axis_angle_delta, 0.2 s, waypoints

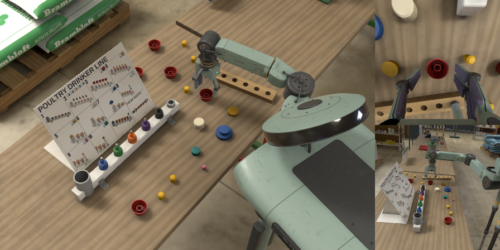R 760 -161 59, 0 0 -100, 96 27 0, 76. Base. Camera -265 661 1528, 50 -35 -79, -58 -82 0

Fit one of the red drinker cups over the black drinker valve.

position: 0.0 0.1 -0.3; rotation: -0.98 0.17 -0.05 0.1
base: 0.0 0.0 0.0
